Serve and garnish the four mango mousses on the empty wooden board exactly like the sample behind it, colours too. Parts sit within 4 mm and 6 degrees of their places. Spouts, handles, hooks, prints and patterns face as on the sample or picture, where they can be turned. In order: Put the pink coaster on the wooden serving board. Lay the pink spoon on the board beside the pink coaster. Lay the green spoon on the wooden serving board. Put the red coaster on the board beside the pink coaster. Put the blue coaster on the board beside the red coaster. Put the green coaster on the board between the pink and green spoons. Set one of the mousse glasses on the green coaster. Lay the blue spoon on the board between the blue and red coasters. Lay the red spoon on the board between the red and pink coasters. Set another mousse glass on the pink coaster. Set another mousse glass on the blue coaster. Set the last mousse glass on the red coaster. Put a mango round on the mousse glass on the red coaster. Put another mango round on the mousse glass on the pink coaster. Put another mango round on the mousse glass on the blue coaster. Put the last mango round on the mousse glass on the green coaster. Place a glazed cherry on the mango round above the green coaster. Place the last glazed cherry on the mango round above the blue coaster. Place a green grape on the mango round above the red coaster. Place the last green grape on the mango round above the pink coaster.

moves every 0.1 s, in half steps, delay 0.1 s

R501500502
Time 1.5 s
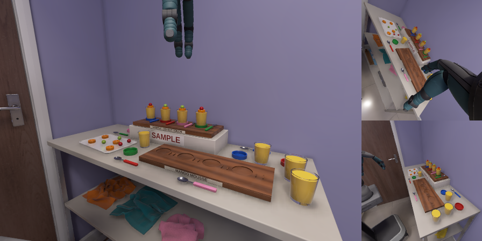C513 R497491308500600500517500599080t513490603i520589604m505590605e419459278

hold
Ri501500500
Rm501500500
Ri502500500m502500500
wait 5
R501504502
R501518502e500518500
R501536502e500536500
R501552502e500550500
R501558502e499552498
R501560502e497550499
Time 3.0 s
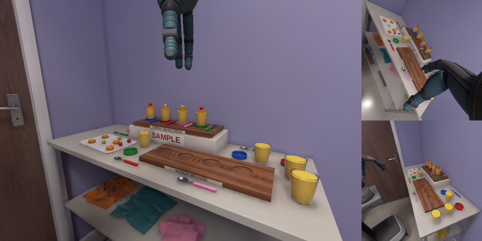C513 R497496308500600500517500599080t513490603i520589604m505590605e419464277

R501552502e500550500
R501548502e500550500
R501542502e503550501
R501528502e503542501
R501512502
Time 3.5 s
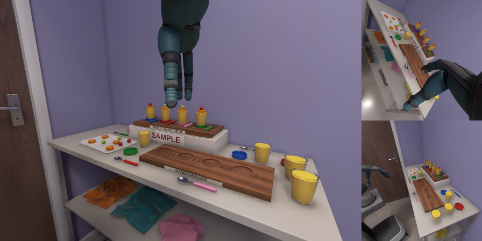C513 R497508308500600500517500599080t513490603i520589604m505590605e419475277

hold
hold
hold
hold
B501501499
B506504494
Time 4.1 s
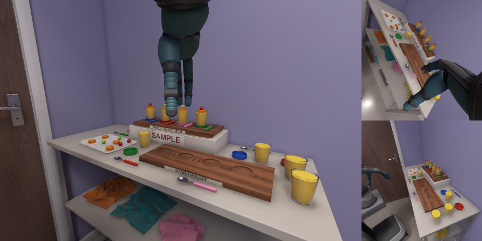C513 R497510308500600500517500599080t513490603i520589604m505590605e419478278

B516510485
B527517474
B537524464
B545528457
B552532451
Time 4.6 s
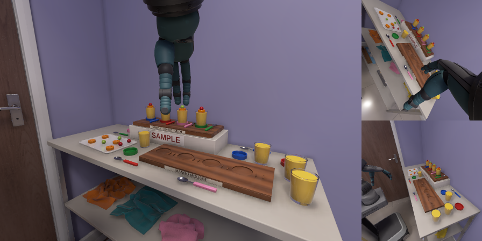C513 R495510313500600500523500597080t513490603i520589604m505590605e415478288

B556534447
B557534445
B556533446
B553532450
B547529455
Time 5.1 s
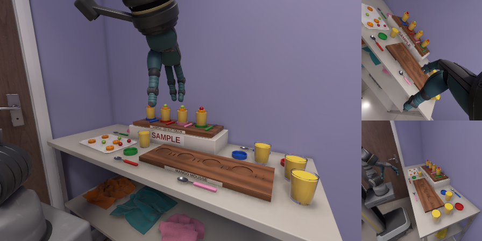C513 R491510329500600500541500591080t513490603i520589604m505590605e409478320

B539525462
B530519470
B520513480
hold
hold
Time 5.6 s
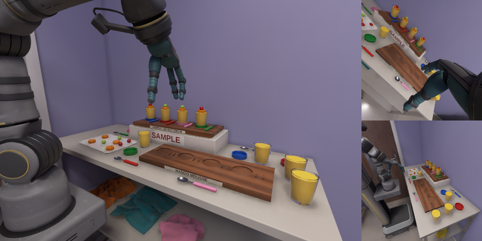C513 R491510340500600500552500585080t513490603i520589604m505590605e407478341

hold
hold
hold
hold
hold
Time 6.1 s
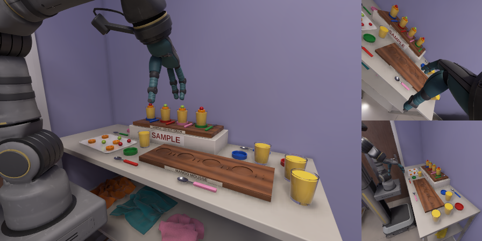C513 R491510340500600500553500585080t513490603i520589604m505590605e407478341

R494504519500498500500t500504501i500493501m500495500
R486508539500496500500
R472512571500494500500t500504501m500495500
R462518596500490500500t500503501i500499500m500499500
R455522613500488500500t500508501i500498500m500498500
R452524621500486500500t500503500i501500500m500498500
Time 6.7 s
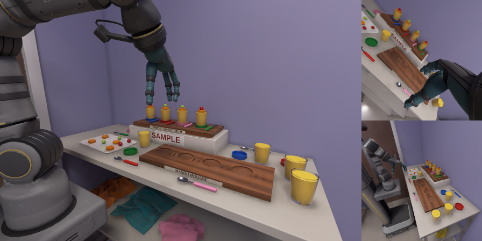C513 R486512350500600500550500587076t513494604i520582605m505585605e401479341

R452524623500486500500t500504500i500498500
R453524625500484500500t500498499i500501500
R452524623501484502500m500499500
R452524623501482502500
R452524623503482501500
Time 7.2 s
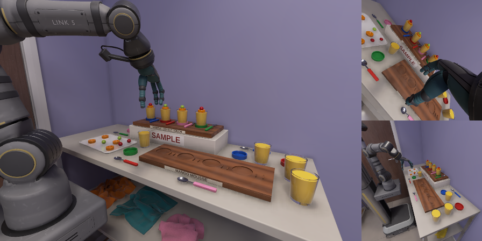C513 R475517378500600499539501592072t513498605i520582605m505583605e392481339

R452524623502480499500
R452524621502480499500e510496509
R452524623500480500500
R452524623500480500500
R452524623503480501500
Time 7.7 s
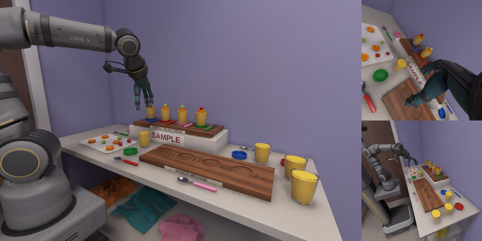C513 R464523405500600499525501597072t513497604i520582605m505582605e393480340

R452524623503480501500
R452524623503480501500
R454526622500480500500
R454526622502480499500
R454524622502482499500
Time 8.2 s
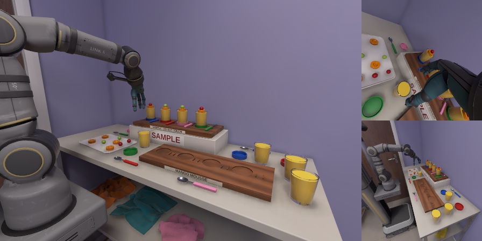C513 R453528433500600499510501600072t513497604i520582605m505582605e404478346

R452524623502482499500
R452524623502482499500
R455524624503482501500
R457524624503482501500
R454528622502484499500
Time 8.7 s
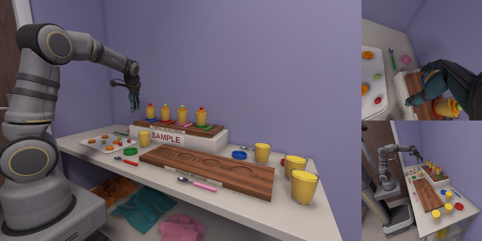C513 R442534460500600499495501600072t513497604i520582605m505582605e421481361

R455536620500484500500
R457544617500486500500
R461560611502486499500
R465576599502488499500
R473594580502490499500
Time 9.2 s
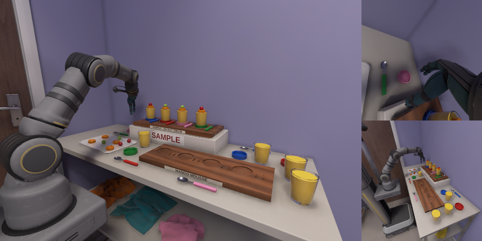C513 R431542487499600499483501599072t513497604i520582605m505582605e429495384

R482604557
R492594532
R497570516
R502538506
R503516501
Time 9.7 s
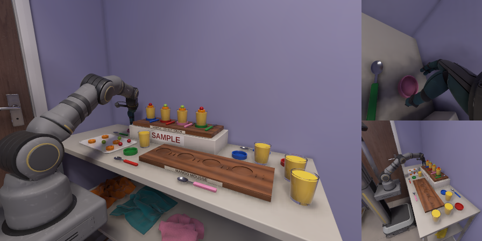C513 R426562499500600500478500598072t513497604i520582605m505582605e429508396

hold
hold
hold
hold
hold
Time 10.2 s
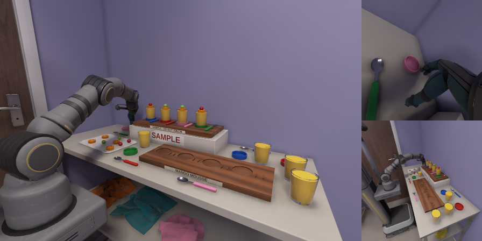C513 R426564500500600500479500598072t513497604i520582605m505582605e429508397

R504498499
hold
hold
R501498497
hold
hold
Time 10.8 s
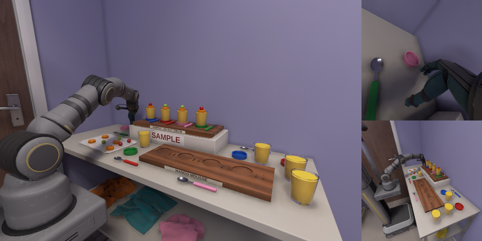C513 R426564499500600500479500598072t513497604i520582605m505582605e429508397

R493492487
R487484475
R481478464
R481478464499498498500
R487486475
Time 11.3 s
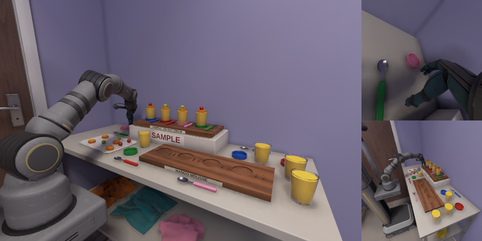C513 R424562496500600500479500598072t513497604i520582605m505582605e429504393

hold
hold
R500498500
hold
B500501500
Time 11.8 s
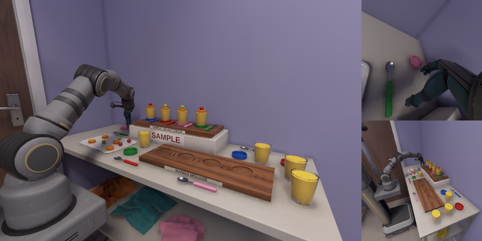C513 R422561493501600500478500597072t513497604i520582605m505582605e428500391

B504509499
B511521497
R499502504 B516531496
B515531497
B510521498
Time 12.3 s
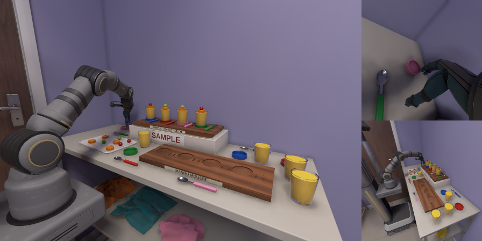C513 R418561502501600500479500598072t513497604i520582605m505582605e424500398

hold
hold
hold
hold
hold
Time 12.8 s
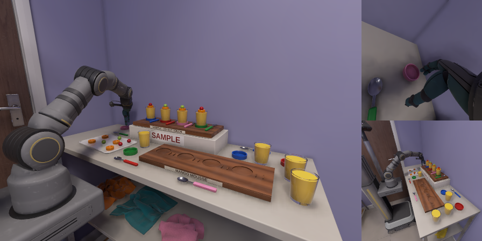C513 R417560505501600500479500598072t513497604i520582605m505582605e421500402

hold
hold
R494500508
R488504519501500502500
R475510537
R468512547501498502500
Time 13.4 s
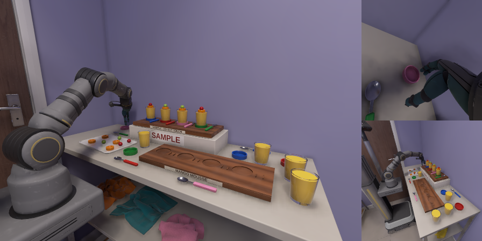C513 R415561507500600500479500598072t513497604i520582605m505582605e421502404

R469516543
R479516531
R488510515
hold
R500500500
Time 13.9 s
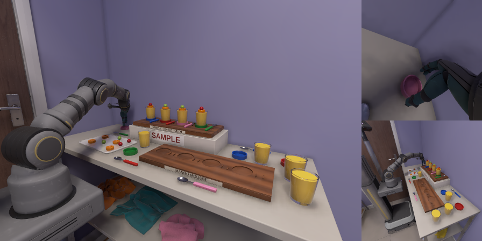C513 R410564514500600500478500598072t513497604i520582605m505582605e417510411

hold
hold
R502506499t500503500i500499500m500499500
R502512499t500508501i500497500m500497500
R502522499t500502500i500499500m500499500
R502526499t500499500i500499500m500499500
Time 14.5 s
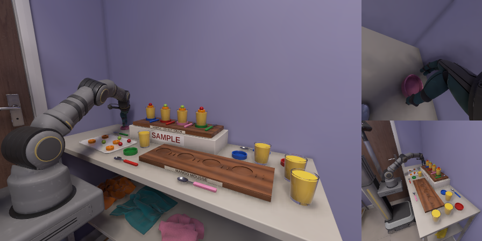C513 R410566514500600500478500598067t513501605i520580605m505581605e417510411

R502524499
R502516499
R502508499
hold
hold
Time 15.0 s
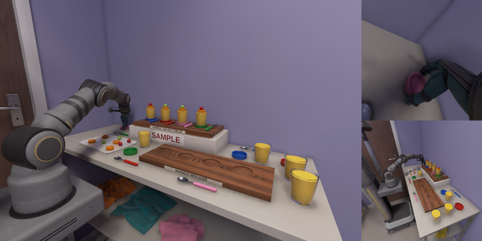C513 R410570514500600500478500598069t513499605i520580605m505580605e418511412

hold
R501498497499500498500t500503500i500498500m500497500
Rt500505500i500495500m500495500
Rm500495500
Rt500504500i500495500m500495500
Rt500504500i500495500m500495500
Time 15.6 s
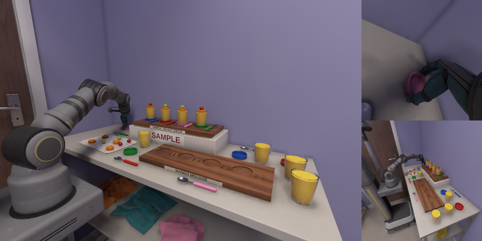C513 R410570514501600500478500598060t513503605i520575605m505576605e417511412

Rt500504500i500498500m500498500
R502494499t500513499i500494500m500494499
R502482499t501521498i499491500m500491499
R502454495t501519499
R503426484t501515499
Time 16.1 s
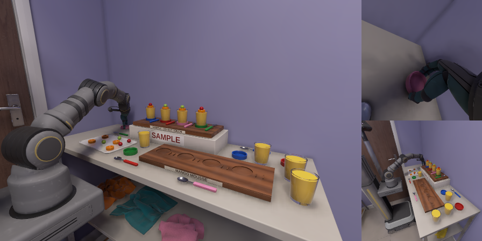C513 R410568514501600500478500598051t513508604i520572605m505572605e417511412

R506404464t500511499i500493499m500493499
R511396441500504500500t500508499i500494499m500495499
R519406417500506500500t500507500i500496500m500496500
R525424396500510500500t500506500m500497500
R533448382500512500500t500505500i500498500m500498500
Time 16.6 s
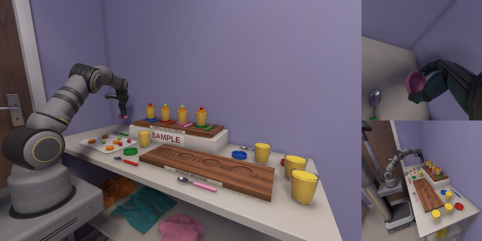C513 R412548503501600500480500598052t513507605i520572605m505572605e417498402

R538468374500514500500t500504500
R544486372498514501500t500505500i500497500
R548496373498516501500
R551500376498516501500t501506500
R556502376498516501500
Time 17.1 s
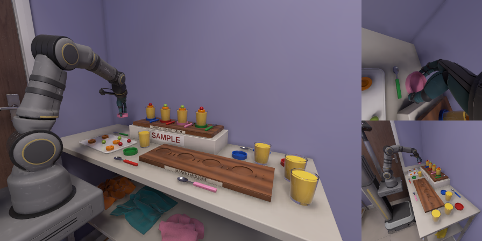C513 R421543475501600501491499600053t513506605i520572605m505572605e412482376

R561502379498518501500m500497500
R566502381498520501500i499496500
R571500384498520501500
R574500387498520501500
R580502389498520501500
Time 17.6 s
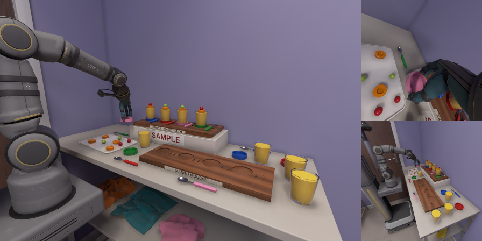C513 R435543448501600500506500600053t513506605i520572605m505572605e397478358

R583502392500520500500
R589502396500520500500
R592502400498520501500
R598502404498522501500
R601502407498520501500
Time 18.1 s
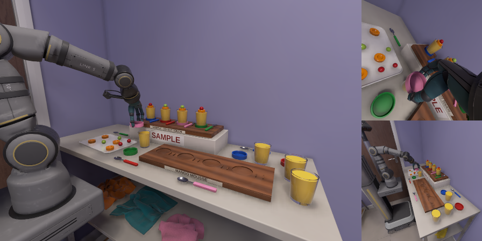C513 R454544425500600501521499598053t513506605i520572605m505572606e391479352

R605500412500520500500
R608502415498520501500
R610500421497520499500
R612502426497518499500
R615502430499518498500
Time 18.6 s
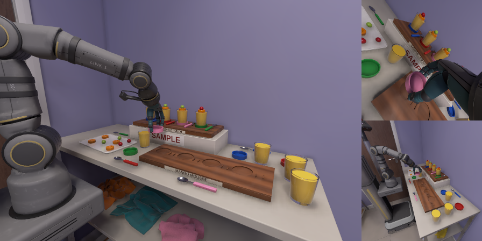C513 R477544405500600500536500593053t513506605i520572605m505572606e398478355

R616502433500516500500
R620504438499516498500
R620508443499514498500
R621520446499514498500
R619532452500512500500
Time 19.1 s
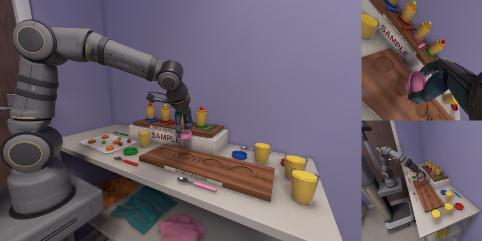C513 R504545391500600500547500588053t513506605i520572605m505572606e416480360

R609552459500512500500e597542504
R590566468499508498500
R561568481501506497500
R533560491t499506500i500497500
R513536500
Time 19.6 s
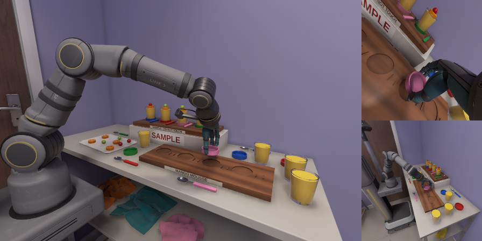C513 R524557383500600500553500585053t513506605i520572605m505572606e437489362

R504516501
hold
R498500501
hold
hold
hold
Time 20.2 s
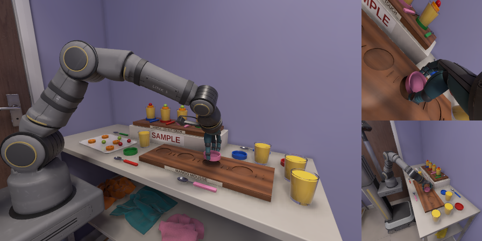C513 R525561383501600500553499585053t512506605i520572605m505572606e439490361

hold
hold
R501500502
R499500503
hold
R499500503t501506500
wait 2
R499506498
